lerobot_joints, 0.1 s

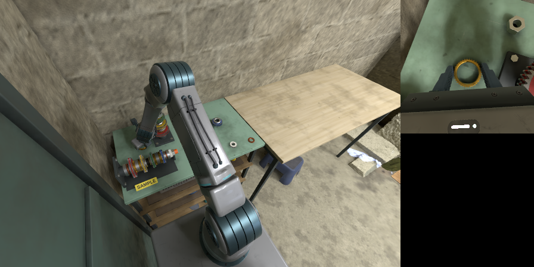R joints -2 50 16 107 41 -7 123, 635 174 18, 46 21 -86, 42 -91 0, 56. Torso joints 518. Camera -6 117 746, 60 -28 -75, -42 -91 0
{"j1.pos": -2.2, "j2.pos": 49.6, "j3.pos": 16.3, "j4.pos": 107.2, "j5.pos": 40.9, "j6.pos": -7.2, "j7.pos": 123.3, "grip.pos": 51, "t1.pos": 517.7}

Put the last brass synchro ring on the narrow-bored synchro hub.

{"j1.pos": -2.2, "j2.pos": 49.7, "j3.pos": 16.3, "j4.pos": 107.1, "j5.pos": 40.9, "j6.pos": -7.2, "j7.pos": 123.2, "grip.pos": 42, "t1.pos": 517.7}
